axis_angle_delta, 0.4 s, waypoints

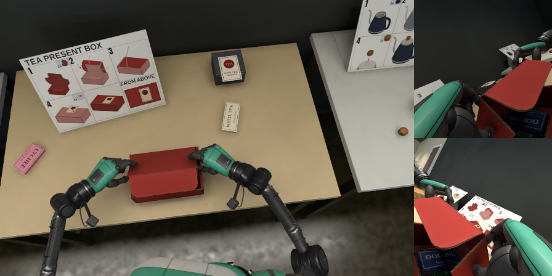R 518 -58 935, 29 59 -76, 58 52 63, 18, tips 14 24 124, 15 71 125, 6 43 68, -9 40 61, -21 40 55. L 515 146 934, 28 -59 -76, -60 51 -62, 19, tips 14 -24 124, 16 -72 125, 6 -43 68, -10 -40 61, -21 -39 55. Base. Camera 190 -62 1898, 39 -4 -92, -12 -99 0

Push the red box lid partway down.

right position: -1.0 -0.5 -1.9; rotation: -0.67 -0.28 0.69 5.3; gripper: 2.1; thumb: 0.0 -0.2 0.0; index: 0.0 0.1 0.0; middle: 0.0 0.0 0.1; ring: 0.0 0.0 0.0; little: 0.0 -0.1 0.0
left position: -0.9 0.5 -2.0; rotation: 0.66 -0.27 -0.70 5.7; gripper: 2.1; thumb: -0.1 0.2 0.0; index: 0.0 -0.1 0.0; middle: 0.0 0.0 0.1; ring: 0.0 0.0 0.1; little: 0.0 0.0 0.1
base: 0.0 0.0 0.0
